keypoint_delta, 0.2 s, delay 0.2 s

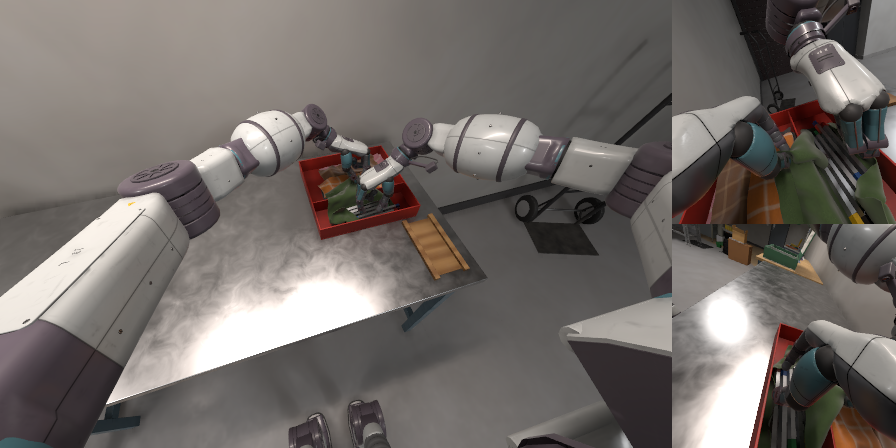R 114 600 492, -3 98 -21, -99 -5 -12, 19, tips 22 30 154, 22 86 155, 8 54 93. L 83 592 620, 22 94 -26, -93 13 -33, 0, tips 20 -48 151, 25 -66 153, 8 -56 79. Base. Head -14 54. Camera 673, 0 81 58, 100 0 0

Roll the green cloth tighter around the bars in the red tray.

R505501501494499495503499497t500500500i500500500m500500500 L500500500t505472488i505526488m500500500 B500500500 E501500
